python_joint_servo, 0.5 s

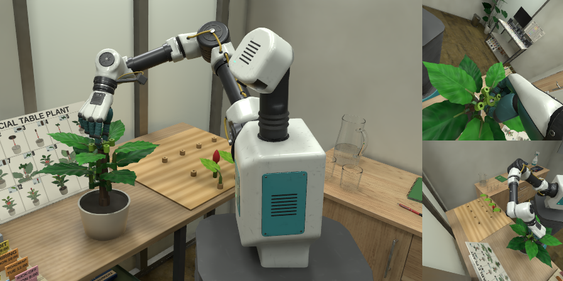R joints -12 129 98 -13 58 93, 440 -279 290, 1 0 -100, 27 96 1, 10, tips 17 29 124, 17 63 125, 7 45 63, -10 43 56, -22 42 51. Torso joints 273. Base. Camera 240 906 823, -8 -91 -40, -100 6 6
arm.servo_j([-0.208, 2.247, 1.716, -0.224, 1.015, 1.623])
arm.gripper.move(0.010)
arm.move_thumb(0.017, 0.029, 0.124)
arm.move_index(0.017, 0.063, 0.125)
arm.move_middle(0.007, 0.045, 0.063)
arm.move_ring(-0.010, 0.043, 0.056)
arm.move_little(-0.022, 0.042, 0.051)
torso.move(0.273)
base.move(0.000, 0.000, 0.000)

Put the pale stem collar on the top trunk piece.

arm.servo_j([-0.207, 2.243, 1.721, -0.229, 1.010, 1.625])
arm.gripper.move(0.000)
arm.move_thumb(0.016, 0.029, 0.124)
arm.move_index(0.017, 0.062, 0.125)
arm.move_ring(-0.010, 0.042, 0.056)
base.move(0.000, 0.000, 0.001)
